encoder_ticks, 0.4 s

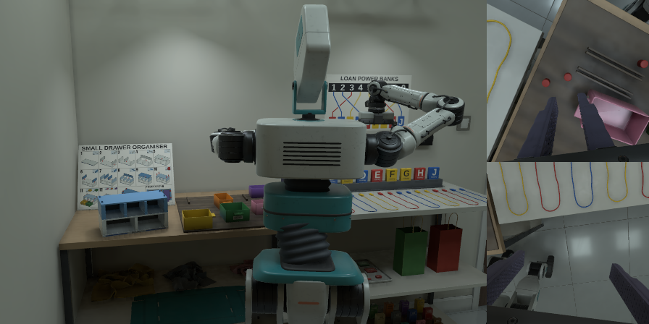R joints 129 57 -106 101 -66 102 -136, 420 -300 1138, 0 0 -100, 0 -100 0, 128. L joints 84 16 -82 87 -96 97 -60, 473 39 953, -1 1 -100, -77 63 1, 31. Torso joints 388. Base. Camera -1283 133 1416, 98 5 -19, 6 -100 1
3513,2695,842,3202,1293,3214,504,128,3000,2234,1118,3033,954,3148,1368,31,388,0,0,2048

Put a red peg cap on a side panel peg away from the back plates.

3513,2695,842,3202,1294,3214,503,128,2980,2148,1092,2926,921,3105,1296,31,388,0,0,2048
